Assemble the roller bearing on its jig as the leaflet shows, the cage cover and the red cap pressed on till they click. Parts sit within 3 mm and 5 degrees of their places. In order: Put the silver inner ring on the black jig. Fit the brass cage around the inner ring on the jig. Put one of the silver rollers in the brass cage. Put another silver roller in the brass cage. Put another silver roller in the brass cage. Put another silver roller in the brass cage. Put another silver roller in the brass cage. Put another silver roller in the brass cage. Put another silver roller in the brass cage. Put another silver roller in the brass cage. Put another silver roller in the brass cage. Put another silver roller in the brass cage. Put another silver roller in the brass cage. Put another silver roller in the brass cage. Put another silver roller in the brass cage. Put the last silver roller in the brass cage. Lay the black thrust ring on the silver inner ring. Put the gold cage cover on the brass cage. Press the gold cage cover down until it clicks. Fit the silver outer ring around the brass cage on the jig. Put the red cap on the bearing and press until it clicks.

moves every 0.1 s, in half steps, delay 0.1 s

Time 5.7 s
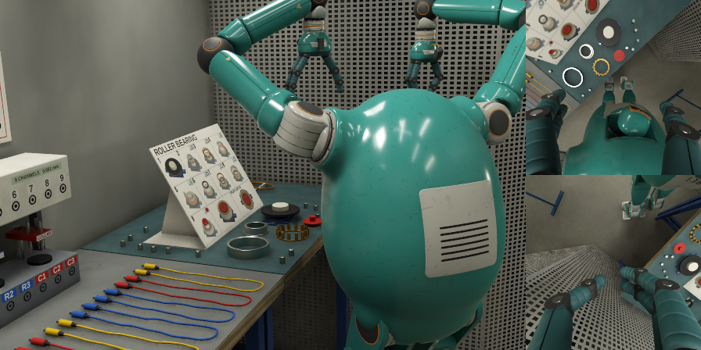C514 R616552705500600501405500469019t500481645i512517646m488517646e677505663 L535544665500600500593500537126t500575645i512426647m488426647e472520642

hold
hold
hold
hold
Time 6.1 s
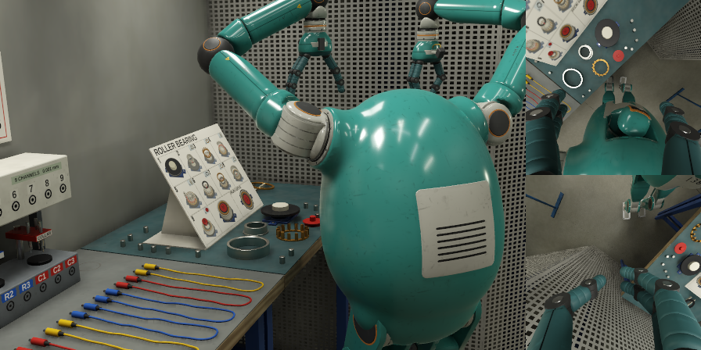C514 R617552705500600501405500469019t500481645i512517646m488517646e677505663 L535544666500600500593500536126t500575645i512426647m488426647e472520643

hold
L488520501500496500500t500493500i500507500m500507500e484502486
L479544503500492500500t500488500i500512500m500512500e469502472
L467564505500490500500t500489500i500511500m500511500e458500456
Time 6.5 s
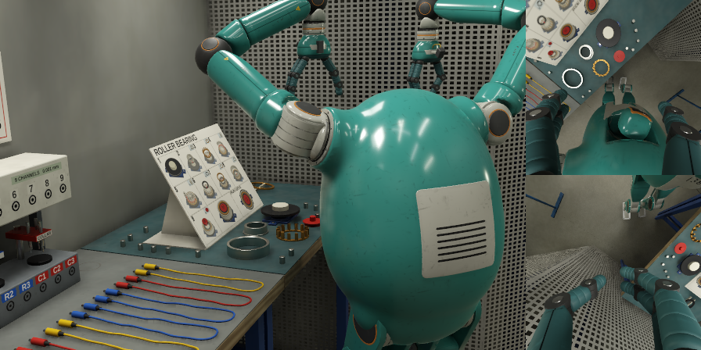C514 R617552705500600501405500469019t500481645i512517646m488517646e677505662 L533549666500600500592500539117t500568646i512433647m488433647e469520640

L457578507500490500500t500491500i500511500m500511500e455502450
L453584507502490501500t500493500i500511500m500511500e454516457
L453590507500490500500t500494500i500511500m500511500e455540473
L455588508500490500500t500494500i500504500m500504500e460544477
